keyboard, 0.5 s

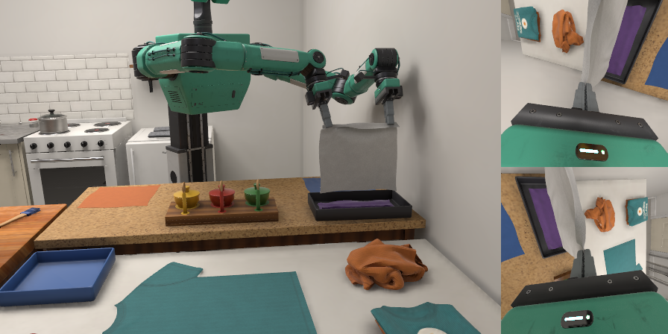R 235 213 1339, 19 88 -43, 2 -44 -90, 2. L 429 211 1351, 0 90 -43, -2 43 90, 2. Base. Camera 503, -1 25 97, 100 3 0

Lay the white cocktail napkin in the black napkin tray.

R> d2 f9 s44 x2 L> d2 f10 s44 x2
